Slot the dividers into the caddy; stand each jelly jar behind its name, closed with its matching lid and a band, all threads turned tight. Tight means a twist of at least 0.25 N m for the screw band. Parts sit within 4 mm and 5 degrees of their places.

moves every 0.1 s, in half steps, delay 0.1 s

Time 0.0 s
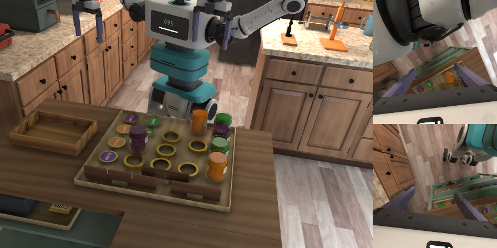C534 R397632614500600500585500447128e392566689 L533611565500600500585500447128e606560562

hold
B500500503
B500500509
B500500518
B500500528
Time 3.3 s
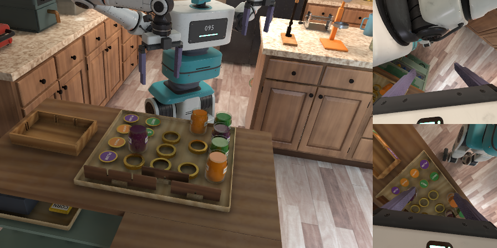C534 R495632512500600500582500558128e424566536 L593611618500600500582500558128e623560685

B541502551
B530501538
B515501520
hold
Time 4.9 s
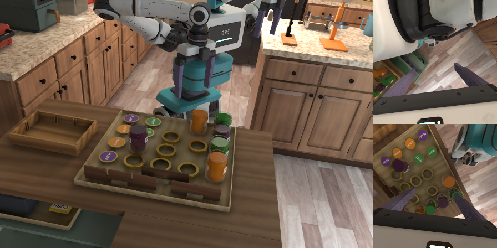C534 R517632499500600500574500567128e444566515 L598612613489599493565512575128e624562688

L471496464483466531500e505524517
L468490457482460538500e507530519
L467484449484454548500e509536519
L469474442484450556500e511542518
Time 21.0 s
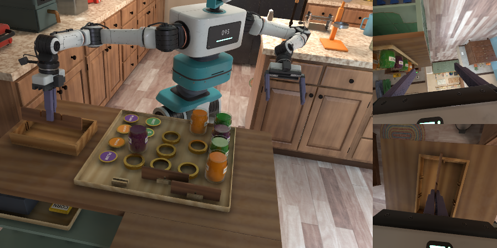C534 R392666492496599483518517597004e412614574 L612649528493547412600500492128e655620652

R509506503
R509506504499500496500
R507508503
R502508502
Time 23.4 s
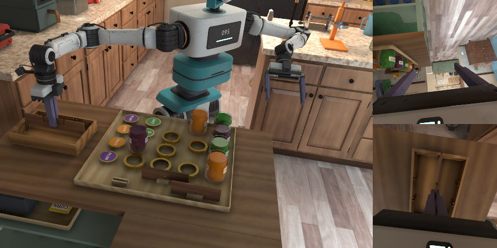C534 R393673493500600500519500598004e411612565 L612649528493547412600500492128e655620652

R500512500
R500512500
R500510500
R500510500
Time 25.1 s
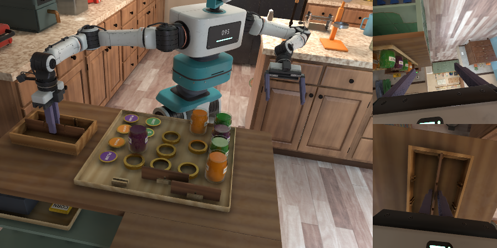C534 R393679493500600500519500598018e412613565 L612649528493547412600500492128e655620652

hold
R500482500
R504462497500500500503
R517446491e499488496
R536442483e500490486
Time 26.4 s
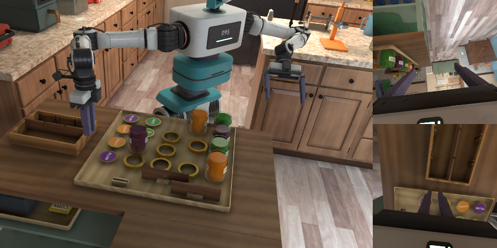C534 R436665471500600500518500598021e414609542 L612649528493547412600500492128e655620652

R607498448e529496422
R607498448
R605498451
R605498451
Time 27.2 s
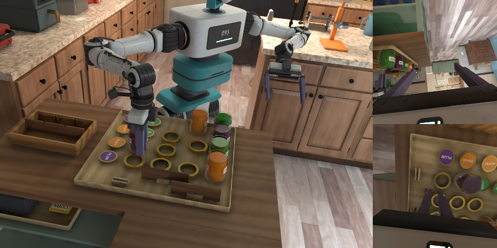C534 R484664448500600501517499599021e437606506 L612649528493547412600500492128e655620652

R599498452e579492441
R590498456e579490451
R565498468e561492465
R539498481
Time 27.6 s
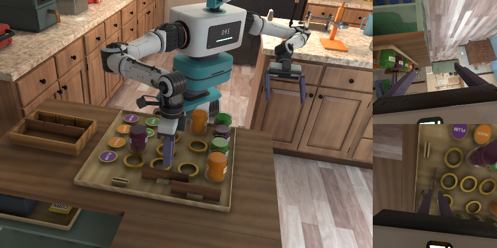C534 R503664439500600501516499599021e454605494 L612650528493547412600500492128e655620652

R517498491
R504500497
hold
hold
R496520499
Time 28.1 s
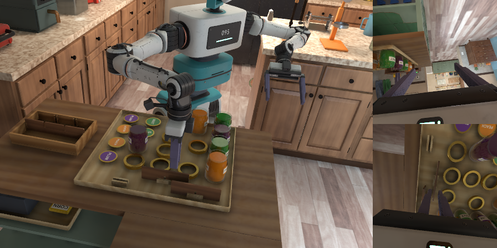C534 R505664438500600500516500599021e455604494 L612649528493547412600500492128e655620652

R494542499
R496552499
R498552498
R498544500
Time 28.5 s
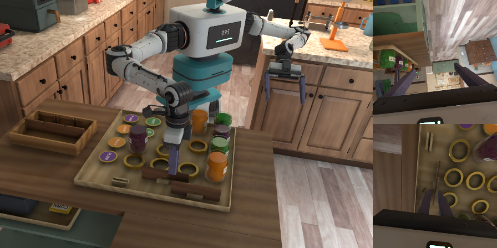C534 R504673437500600500516500599021e455607494 L612649528493547412600500492128e655620652

R498532500500500500479
R500518500
hold
R500502500
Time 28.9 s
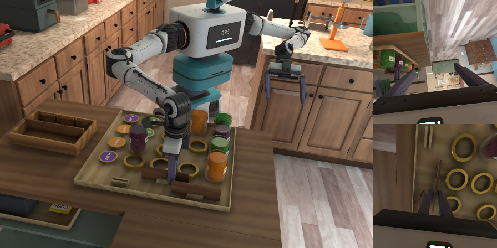C534 R504679437500600500517500599005e455608494 L612649528493547412600500492128e655620652

hold
hold
hold
hold
R498482500
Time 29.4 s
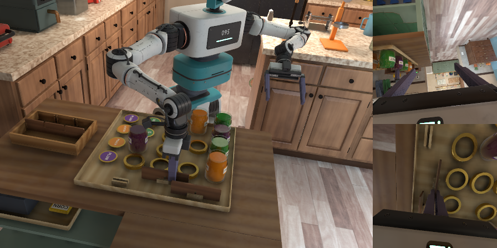C534 R504679438500600500517500599004e455608494 L612649528493547412600500492128e655620652

R494464503500502500500
R472460513498514500500
R443466524496526501500
R417478535496536501500
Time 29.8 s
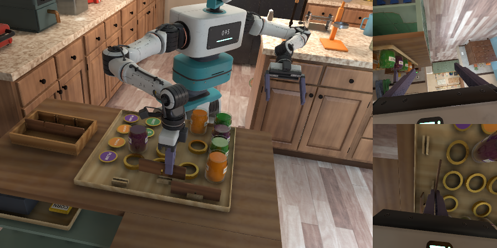C534 R498671440500600498527502596004e448607498 L612649528492547412600500492128e655620652

R400486544498544502500
R393488550498548502500
R391488550496548503500
R391488548496548503500e436504574 Le500500500
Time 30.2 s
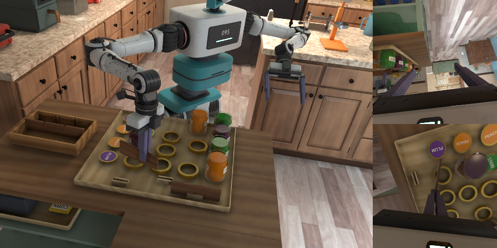C534 R474668451497600495559506581004e430606513 L612649528492547412600500492128e655620652

R391488548499548504500e444508575
R391490548499548504500e452506574
R391490548499548504500e458504574
R391488550499548504500e465504575
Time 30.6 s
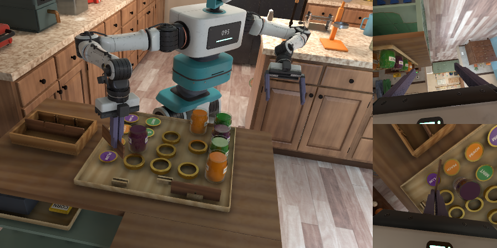C534 R450666462493600495584509553004e419607531 L612650528492547412600500492128e655620652

R391488550499550506500e472504570
R391488550499548506500e477502567
R391490550499548506500e481494564
R391490550499548506500e487476561
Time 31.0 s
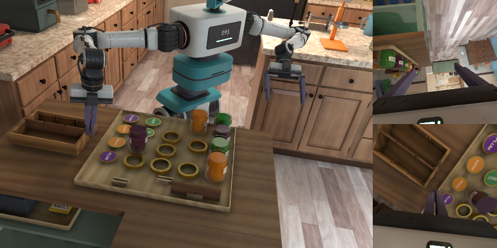C534 R425663474487599497598513518004e413608547 L612649528492547412600500492128e655620652

R393488550501548506500
R404488544501542506500
R421492536501534506500
R451504523501522504500
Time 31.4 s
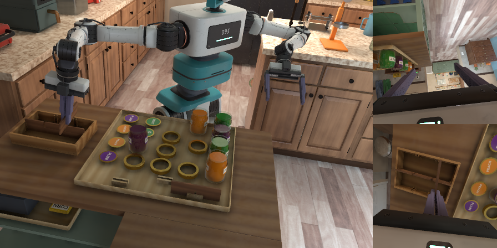C534 R404661484484599502598517486004e412604556 L612649528492547412600500492128e655619652

R479514510500510502500
R492512503
hold
hold
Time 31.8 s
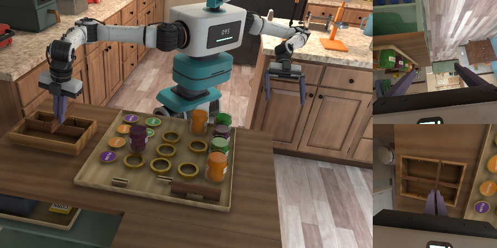C534 R401663485483598503597517481004e412604558 L612649528493547412600500492128e655619652

hold
R502502500
R502508500
R500510500
R500510500
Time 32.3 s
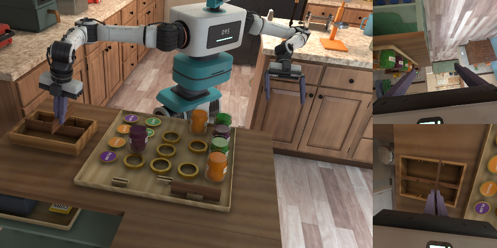C534 R401664485483598503597518482004e412604558 L612649528493547412600500492128e655619652

R500510500498500500500
R500510500
R500510500496500501500
R500508498494500501500
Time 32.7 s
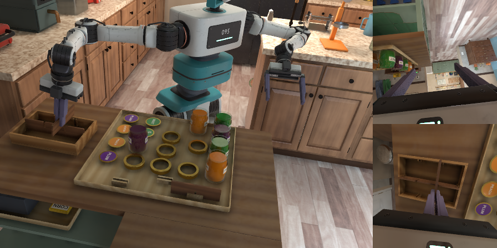C534 R401667485482598502597518481004e411605559 L612649528493547412600500492128e655619652

R502506498
R502506500498500500500
R502508500
R500508500
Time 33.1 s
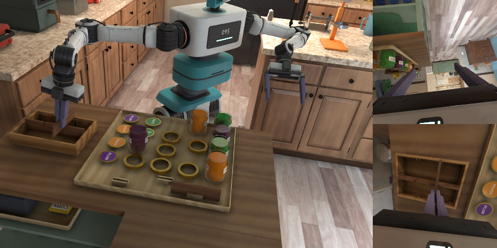C534 R402668485482598500597518481004e411606560 L612649528493547412600500492128e655619652

R500504502
R501502504
R500504502502500500500
R500506500506500499500
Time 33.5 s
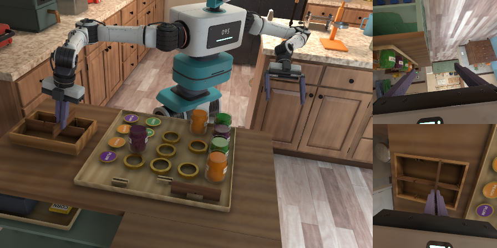C534 R402669485482598500597518481004e411606560 L612649528493547412600500492128e655619652

R502506500506500499500
R502506498504500499500
R502504500
R504504499
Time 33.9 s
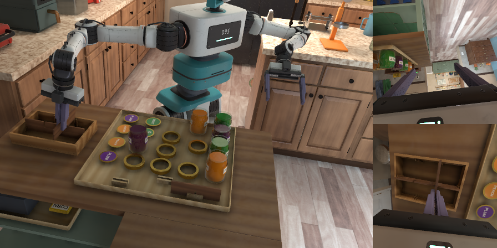C534 R402670485483598503597518482004e412605558 L612649528493547412600500492128e655619652

R504504499
R504504497
R504504497499500492500
R502506498497500484500
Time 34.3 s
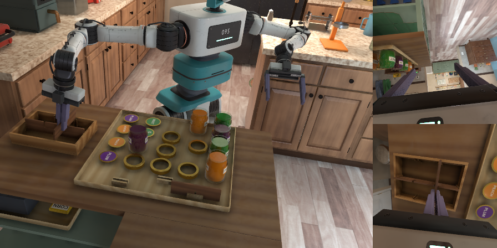C534 R403671485484599503597516482004e411606558 L612649528493547412600500492128e655619652

R498506500496500480500
R496504503495500481500
R496504501495500485500
R498506500499500492500
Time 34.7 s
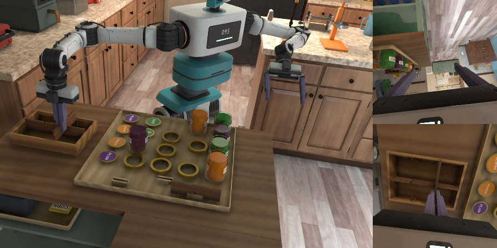C534 R402672485499600500598501482004e411608560 L612649528492547412600500492128e655619652

R500510500
R500512500
R500510500e500508500
R498510500e500508500
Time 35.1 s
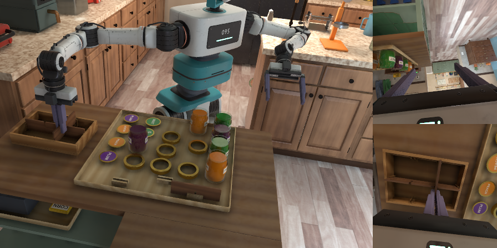C534 R402674485499600500598500482004e411609560 L612649528493547412600500492128e655620652

R498510500e500506500
R500512500e500504500
R500512500
R500510500
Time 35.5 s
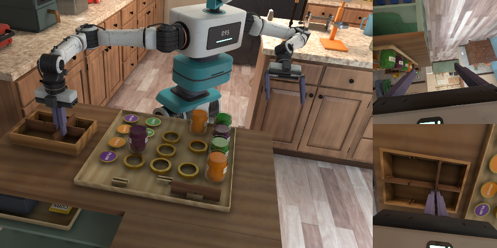C534 R402677485499600500598501482004e411611560 L612649528493547412600500492128e655620652

R500510500
R500510500
R500508500
hold
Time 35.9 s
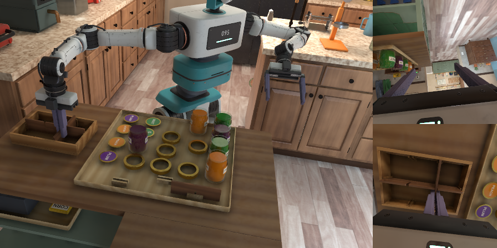C534 R402679485499600500598501482004e411611560 L612649528493547412600500492128e655620652

hold
R500502500500500498514
hold
hold
hold
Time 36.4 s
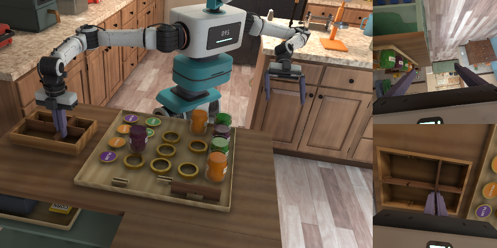C534 R402679485500600500598500482004e412611560 L612649528493547412600500492128e655620652

hold
hold
hold
hold
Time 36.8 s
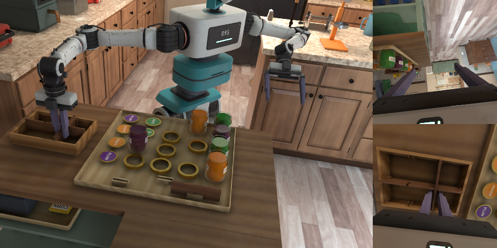C534 R402679485500600500598500482018e412611560 L612649528493547412600500492128e655620652

R500498500
hold
hold
hold
R500478500
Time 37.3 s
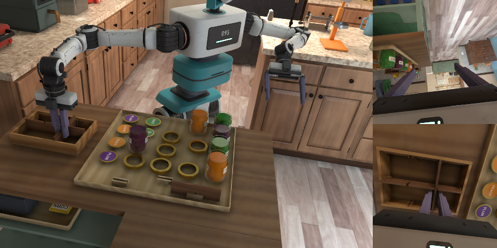C534 R402679485500600500598500482018e411611560 L612649528493547412600500492128e655620652

R502454500
R508424497500502500500
R521404490500508500503
R550424475502520500500
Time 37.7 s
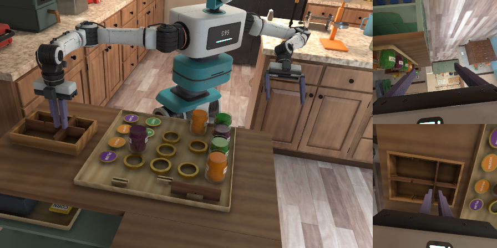C534 R404663484500600499598500479018e411606558 L612649528493547412600500492128e655620652

R582458457502532500500e506472454
R600486448500538500500e509474448
R610502446500542500500e513488437
R612508443500544500500e518502428
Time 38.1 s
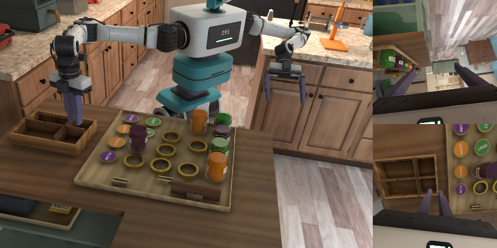C534 R425658473499600500588501453021e413601546 L612650528493547412600500492128e655620652

R611508441500544498500e523506423
R612508443500544498500e530506419
R612508443500544498500e538508416
R612508443500542500500
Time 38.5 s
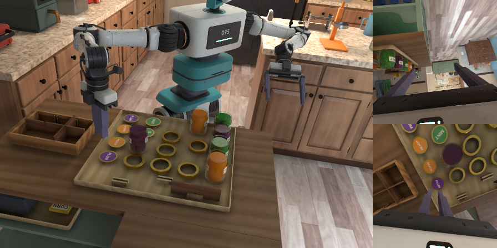C534 R450660460500600501567501426021e420603528 L612650528493547412600500492128e655620652

R611508441498542500500
R609508442498544498500
R610508444498544498500
R612508443498544500500
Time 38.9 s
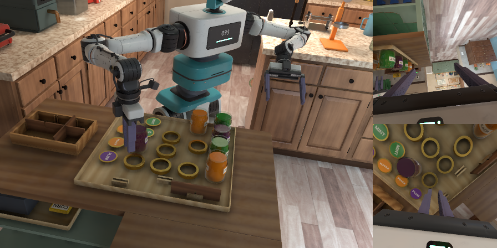C534 R475661447500600501539501408021e434606509 L612649528493547412600500492128e655620652

R612508443498544500500e585510428
R609508442498542498500e592504435
R609506442498542498500e600504444
R606506445498542500500e607500450
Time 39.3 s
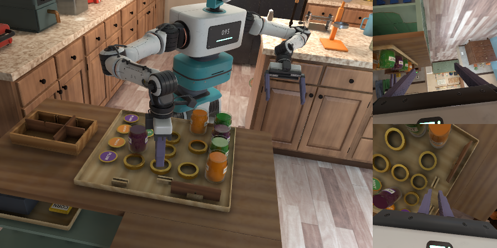C534 R499663434500600501507501400021e456608493 L612650528493547412600500492128e655620652

R596506448498538500500
R570504461498528498500
R542504476498518498500
R518500487
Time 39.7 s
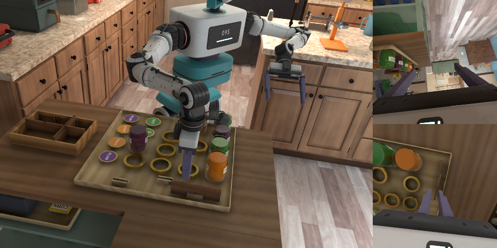C534 R516664426500600501484501401021e475607487 L612649528493547412600500492128e655620652

hold
R500500498498500500500
hold
R500504500
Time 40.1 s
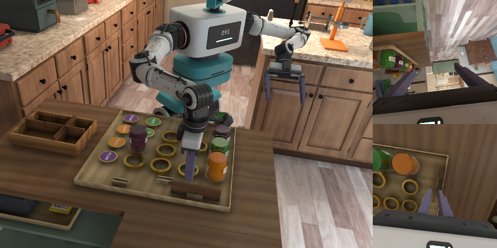C534 R517664425500600500483500401021e476607487 L612649528493547412600500492128e655620652

R500520500
R500538500
R498550498
R500552498
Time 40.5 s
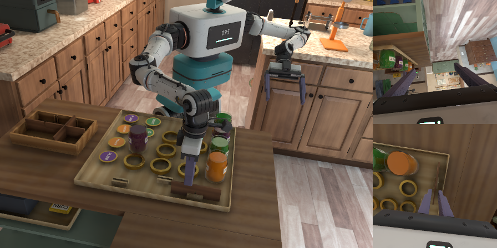C534 R516672425500600500483500401021e475610487 L612649528493547412600500492128e655620652

R500544500
R500532500500500500479
R500518500
hold
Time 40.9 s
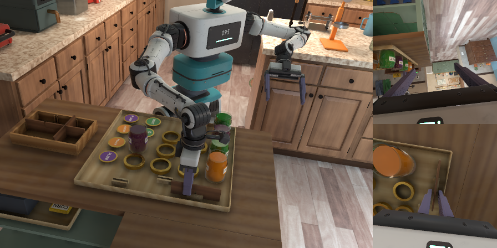C534 R516679425500600500483500401009e475613487 L612649528493547412600500492128e655620652

hold
hold
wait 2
R498480500
R492460501500498500500
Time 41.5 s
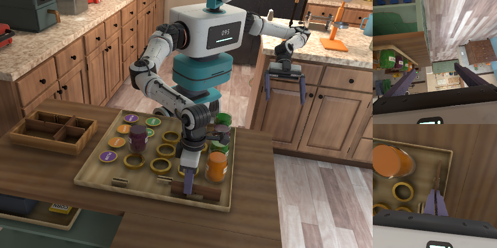C534 R516679425500600500483500401004e475613487 L612649528493547412600500492128e655620652

R466460512500488500500
R433472524502478500500
R402482532506470499500
R387488537506466499500e405486535
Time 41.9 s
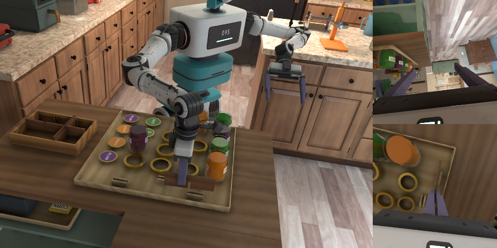C534 R506671428500600500496500400004e461611491 L612649528492547412600500492128e655620652

R381492542506464501500
R379492542506462501500
R381490542506462501500
R381490540505462503500
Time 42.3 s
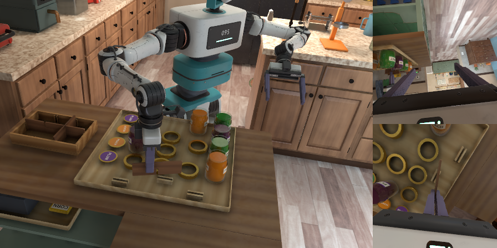C534 R479669438499600504524504403004e441608502 L612649528492547412600500492128e655620652

R379490540505462503500
R379492542507464503500
R382492545505464503500
R383490549505462503500
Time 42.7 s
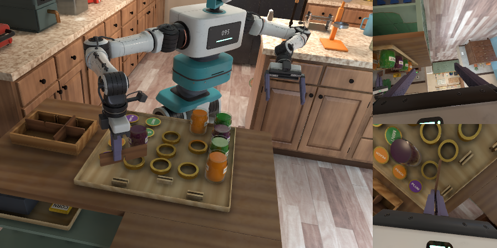C534 R452667447496600506551507414004e428604515 L612649528492547412600500492128e655620652

R386490553505462503500e455488565
R388490557505462503500e459494566
R389492560503462504500
R392492564503462506500
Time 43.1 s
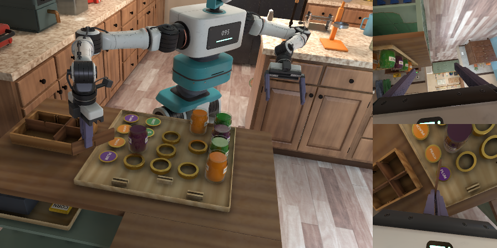C534 R427665460492599507573510433004e419602531 L612649528492547412600500492128e655620652

R392490568503462506500
R394490568503462504500
R394490568503462504500e481498575
R396490567503464506500
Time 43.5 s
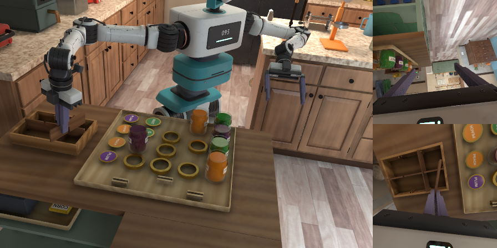C534 R403663475487599505589514457004e413599548 L612649528492547412600500492128e655620652

R405492562503466506500
R420494551501472504500
R449504532501482504500
R476514514500490502500
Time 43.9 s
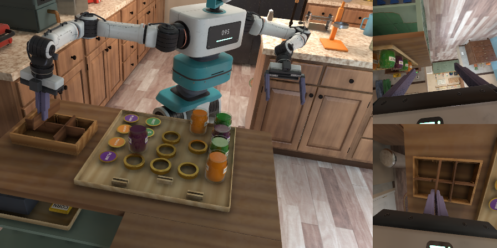C534 R384661488484599503596517479004e412598559 L612649528492547412600500492128e655620652

R492512503
hold
hold
hold
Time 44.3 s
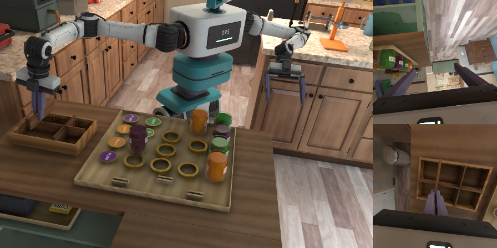C534 R382663489483599502597517482004e412599560 L612649528493547412600500492128e655620652

R500502500
R500508500
R500510498
R500510498
R500510500
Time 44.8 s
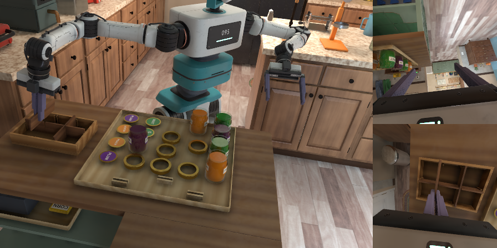C534 R382665489483599502597517482004e412600560 L612649528493547412600500492128e655620652

R500510500498500500500
R500508500496500501500
R500506500494500501500
R500508500
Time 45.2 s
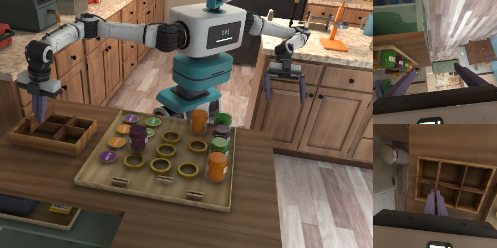C534 R382667488482598500597517482004e412601562 L612649528493547412600500492128e655620652

R500508500
R502508498
R502508498
R502504502
